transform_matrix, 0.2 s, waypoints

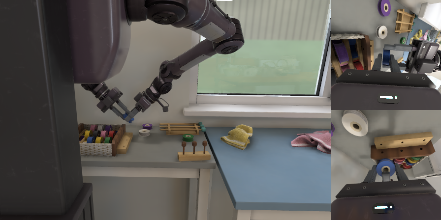R 507 -69 107, 1 71 -71, -100 2 0, 51. L 509 -55 115, -1 -71 -71, -1 -71 71, 22. Camera -468 -228 411, 96 0 -27, 0 -100 1
right matrix: -0.012 -1.000 0.010 0.507 -0.705 0.015 0.709 -0.069 -0.709 0.001 -0.705 0.107; gripper: 0.051
left matrix: 1.000 -0.009 -0.011 0.509 -0.015 -0.706 -0.708 -0.055 -0.002 0.708 -0.706 0.115; gripper: 0.022

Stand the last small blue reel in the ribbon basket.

right matrix: -0.012 -1.000 0.009 0.507 -0.705 0.015 0.709 -0.069 -0.709 0.002 -0.705 0.107; gripper: 0.041
left matrix: 1.000 -0.011 -0.010 0.508 -0.015 -0.706 -0.708 -0.055 0.000 0.708 -0.707 0.115; gripper: 0.000
